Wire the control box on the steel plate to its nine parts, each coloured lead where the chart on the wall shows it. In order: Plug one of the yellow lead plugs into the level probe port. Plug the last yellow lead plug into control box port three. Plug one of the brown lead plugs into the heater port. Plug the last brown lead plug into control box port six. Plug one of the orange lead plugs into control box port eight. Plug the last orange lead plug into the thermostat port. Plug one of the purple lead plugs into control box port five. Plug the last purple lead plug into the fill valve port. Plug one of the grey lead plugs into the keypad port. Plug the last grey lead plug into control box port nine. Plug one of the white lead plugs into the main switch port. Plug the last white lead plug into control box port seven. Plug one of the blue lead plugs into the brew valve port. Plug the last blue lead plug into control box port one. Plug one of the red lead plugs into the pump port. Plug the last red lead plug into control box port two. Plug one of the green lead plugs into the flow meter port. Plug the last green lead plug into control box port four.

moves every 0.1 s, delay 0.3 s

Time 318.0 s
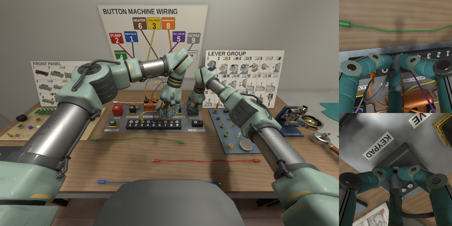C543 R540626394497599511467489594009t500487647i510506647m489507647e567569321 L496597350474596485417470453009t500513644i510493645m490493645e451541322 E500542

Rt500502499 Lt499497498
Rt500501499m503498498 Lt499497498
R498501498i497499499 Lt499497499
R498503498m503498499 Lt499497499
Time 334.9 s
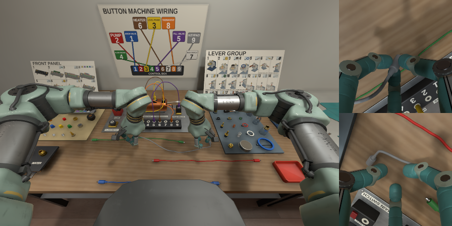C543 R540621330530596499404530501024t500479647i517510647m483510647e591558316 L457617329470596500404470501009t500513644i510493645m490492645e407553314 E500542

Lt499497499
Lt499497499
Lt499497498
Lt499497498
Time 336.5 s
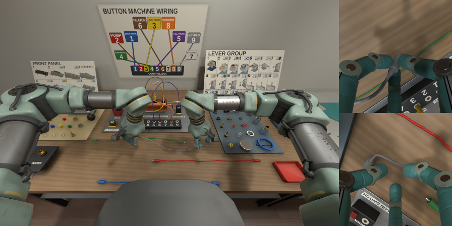C543 R540621330530596499404530501024t500479647i517510647m483510647e591558316 L457617329470596500404470501009t500513644i510493645m490492645e407553314 E500542

Lt499497499
Lt499497499
Lt499497499
Lt499497498
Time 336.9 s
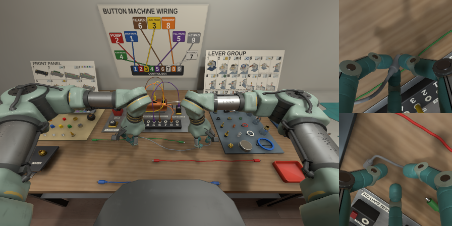C543 R540621330530596499404530501024t500479647i517510647m483510647e591558316 L457617329470596500404470501009t500513644i510493645m490492645e407553314 E500542

Lt499497498
Lt499497498
Lt499497499
Lt499497499
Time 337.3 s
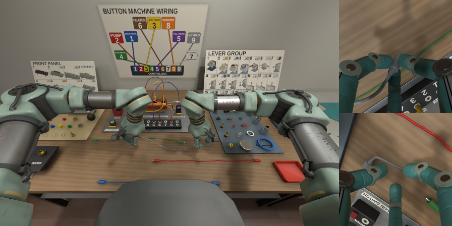C543 R540621330530596499404530501024t500479647i517510647m483510647e591558316 L457617329470596500404470501009t500513644i510493645m490492645e407553314 E500542

Lt499497499
Lt499497498
Lt499497498
Lt499497499
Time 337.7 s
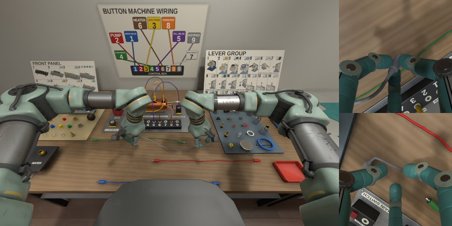C543 R540621330530596499404530501024t500479647i517510647m483510647e591558316 L457617329470596500404470501009t500513644i510493645m490492645e407553314 E500542

R501498499500499500500 Lt499497499m517505491
R503498500500492500500 Lt499497499
R505498501500485500500 Lt499497498
R507499502500478500500 Lt499497498m516504491
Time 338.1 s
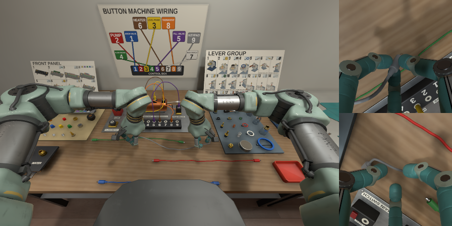C543 R540621330530596499404530501024t500479647i517510647m483510647e591558316 L457617329470596500404470501009t500513644i510493645m490492645e407553314 E500542

R509499503500476500500 Lt499497498
R509499503500475500500 Lt499497499
R509499503500475500500 Lt499497499
R508499503500475500500 Lt499497499
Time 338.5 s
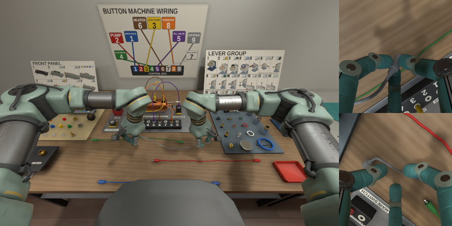C543 R541621331529596503405530488024t500479647i517510647m483510647e592556315 L457617329470596500404470501009t500513644i510493645m490492645e407553314 E500542

R509498503501475500500 Lt499497499
R509498503501475500500 Lt499497499
R509498503500475500500 Lt499497499
R508499503500475500500 Lt499497498
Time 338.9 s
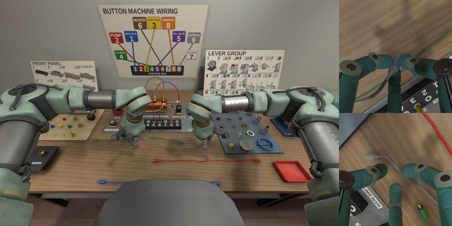C543 R544621333527596511412529462024t500479647i517510647m483510647e596554313 L457617329470596500404470501009t500513644i510493645m490492645e407553314 E500542

R509499503500475500500 Lt499497498
R509499503500475500500 Lt499497498
R509499503500476500500 Lt499497499
R509499503500476500500 Lt499497499
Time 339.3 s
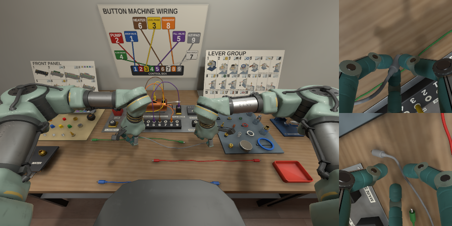C543 R547621334523596518426530439024t500479647i517510647m483510647e601552311 L457617329470596500404470501009t500513644i510493645m490492645e407553314 E500542

R509499503500476500500 Lt499497499
R509498504500475500500 Lt499497499
R508498503500476500500 Lt499497499
R507498503500479500500 Lt499497498
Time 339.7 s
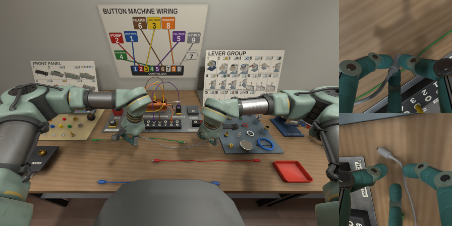C543 R549622336517596524446530421024t500479647i517510647m483510647e606551307 L457617329470596500404470501009t500513644i510493645m490492645e406553314 E500542

R505499502500484500500 Lt499497498
R503499501 Lt499497498
Lt499497499
Lt499497499
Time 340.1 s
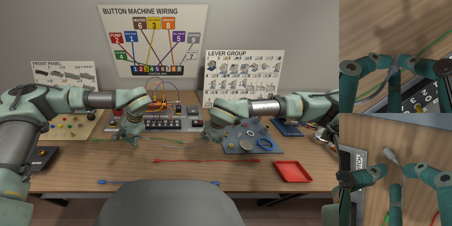C543 R552621337510596527469529410024t500479647i517510647m483510647e612550303 L457617329470596500404470501009t500513644i510493645m490492645e406553314 E500542

Lt499497499
Lt499497499
Lt499497499
Lt499497499
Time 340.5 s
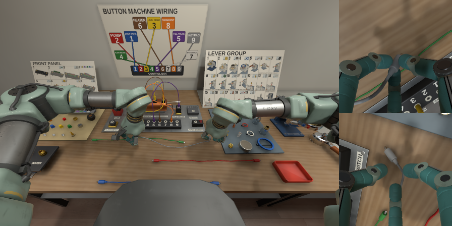C543 R553621338508596528477529407024t500479647i517510647m483510647e614550302 L457617329470596500404470501009t500513644i510493645m490492645e406553314 E500542

Lt499497498
R500499499500499500500 Lt499497498
Lt499497498
Lt499497499m516505491
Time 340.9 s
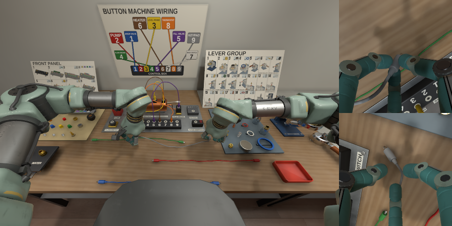C543 R553621338508596528476529407024t500479647i517510647m483510647e614550302 L457617329470596500404470501009t500513644i510493645m490492645e406553314 E500542

Lt499497499
Lt499497499
Lt499497499
Lt499497499
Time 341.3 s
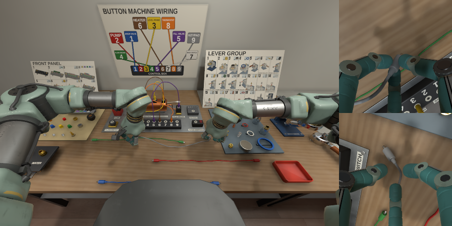C543 R553621338508596528477529407024t500479647i517510647m483510647e614550301 L457617329470596500404470501009t500513644i510493645m490493645e406553314 E500542

Lt499497498
Lt499497498
Lt499497498
Lt499497499
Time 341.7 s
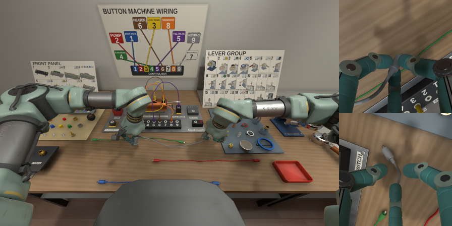C543 R553622338508596528477529407024t500479647i517510647m483510647e614550301 L457617329470596500404470501009t500513644i510493645m490493645e406553314 E500542

Lt499497499
Lt499497499
Lt499497499
Lt499497499
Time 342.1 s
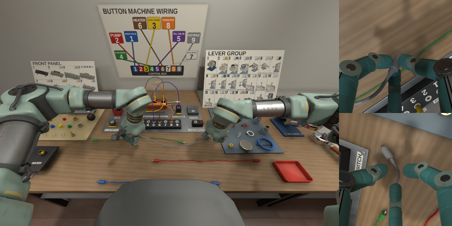C543 R553622338508596528477529407024t500479647i517510647m483510647e614550301 L457617329470596500404470501009t500513644i510493645m490493645e406553314 E500542

Lt499497499
Lt499497498
Lt499497498
Lt499497498
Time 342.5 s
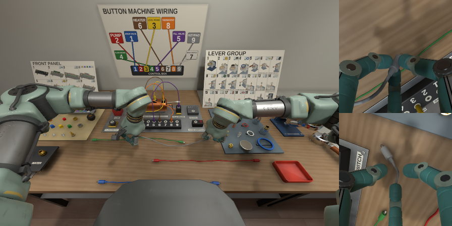C543 R553621338508596528477529407024t500479647i517510647m483510647e614550301 L457617329470596500404470501009t500513644i510493645m490493645e406553314 E500542

Lt499497499
Lt499497499
Lt499497499
Lt499497499
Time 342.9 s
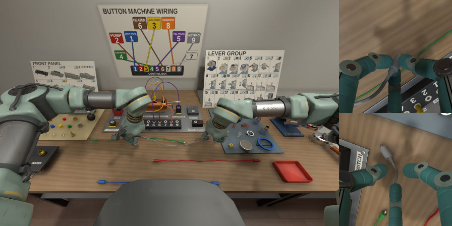C543 R553621338508596528477529407024t500479647i517510647m483510647e614550301 L457617329470596500404470501009t500513644i510493645m490493645e406553314 E500542

Lt499497499
Lt499497498
Lt499497498
Lt499497498i484504492
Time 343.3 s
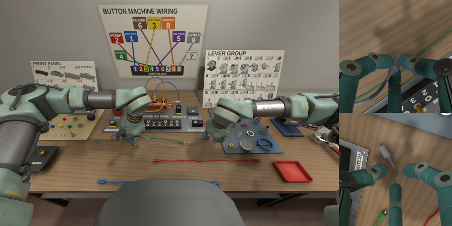C543 R553621338508596528477529407024t500479647i517510647m483510647e614550301 L457617329470596500404470501009t500513644i510493645m490493645e406553314 E500542

Lt499497499
Lt499497499
Lt499497499
Lt499497499
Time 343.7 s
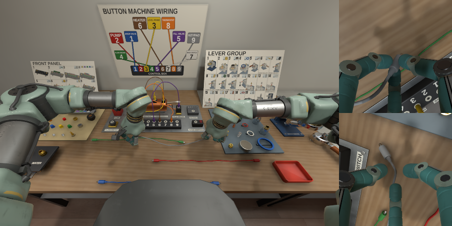C543 R553621338508596528477529407024t500479647i517510647m483510647e614550301 L457617329470596500404470501009t500513644i510493645m490493645e406553314 E500542

Lt499497499
Lt499497499
hold
hold
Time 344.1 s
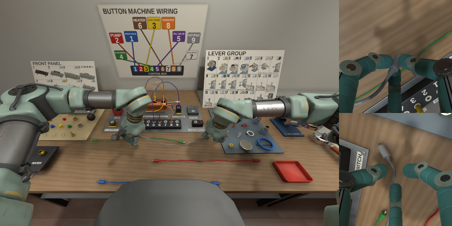C543 R553621338508596528477529407024t500479647i517510647m483510647e614550301 L457617329470596500404470501009t500513644i510493645m490493645e406553314 E500542

Lt499497498
Lt499497498
Lt499497498
Lt499497499
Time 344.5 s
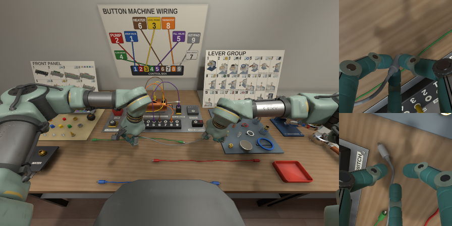C543 R553621338508596528477529407024t500479647i517510647m483510647e614550301 L457617329470596500404470501009t500513644i510493645m490493645e406553314 E500542

Lt499497499
Lt499497499
hold
hold
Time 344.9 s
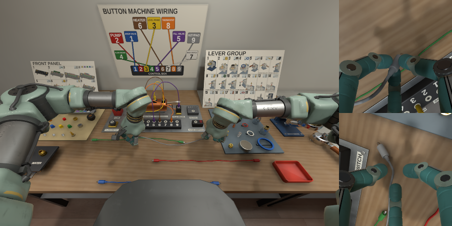C543 R553621338508596528477529407024t500479647i517510647m483510647e614550301 L457617329470596500404470501009t500513644i510493645m490493645e406553314 E500542

hold
hold
hold
hold
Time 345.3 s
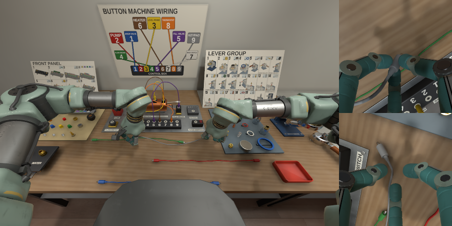C543 R553621338508596528477529407024t500479647i517510647m483510647e614550301 L457617329470596500404470501009t500513644i510493645m490493645e406553314 E500542

hold
Lt499497498
R500500500501502500500 Lt499497498
R500504505501508501500
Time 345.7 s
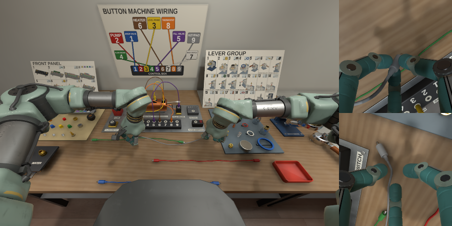C543 R553621338508596528477529407024t500479647i517510647m483510647e614550301 L457617329470596500404470501009t500513644i510493645m490493645e406553314 E500542

R500508509500513501500 Lt499497499
R500512513500517501500 Lt499497499
R500513514500519500500 Lt499497499
R500513515500519500500 Lt499497499
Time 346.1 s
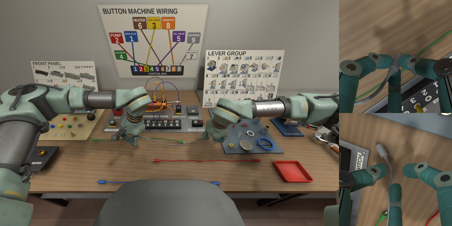C543 R553622338508596528475530408024t500479647i517510647m483510647e614551302 L457617329470596500404470501009t500513644i510493645m490493645e406553314 E500542

R500512513501518500500 Lt499497499
R500512509501512500500 Lt499497499
R500512504
R500511501500502500500 Lt499497498
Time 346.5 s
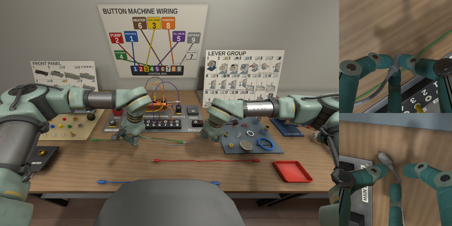C543 R553626343513596526457529415024t500479647i517510647m483510647e610554305 L457617329470596500404470501009t500513644i510493645m490493645e406553314 E500542

R500510499 Lt499497498
R500509499 L503499499m516504491
R500507499 L506499499t499497499
R502505501 L510499499t499497499
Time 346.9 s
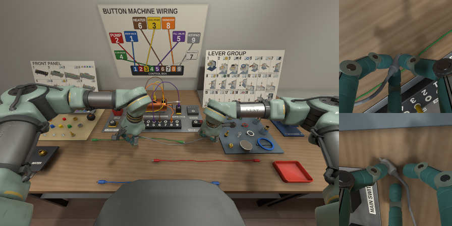C543 R553631345516596525448529420024t500479647i517510647m483510647e608557306 L457617329470596500404470501009t500513644i510493645m490493645e407553314 E500542

R503504503 L511499499t499497499
R505503506e498500501 L511499500t499497499
R505503506 L509499500
R503503505 L506499500i483504491
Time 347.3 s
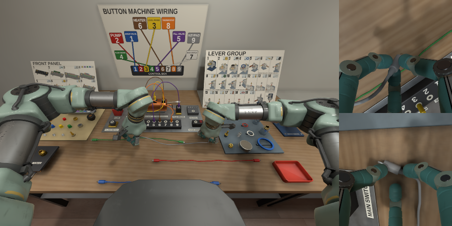C543 R554633346516596525448530420024t500480647i517510646m483510647e608559306 L459617329470596500404470501009t500513644i510493645m490493645e408553315 E500542

hold
R501501500
hold
Rm501499500
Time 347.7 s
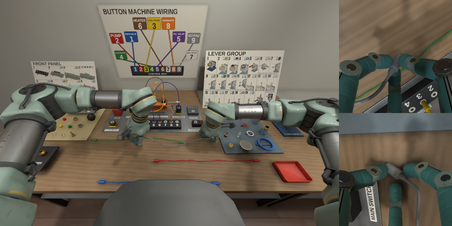C543 R555634348516596525448529420024t500480646i517510646m483510646e608559306 L462617330470596500404470501009t500513644i510493645m490492645e411553316 E500542

Rm504498500
hold
Ri501500500m504498500
Rt500501499i499499499m501499499
Rt500506498i493496497m506497497
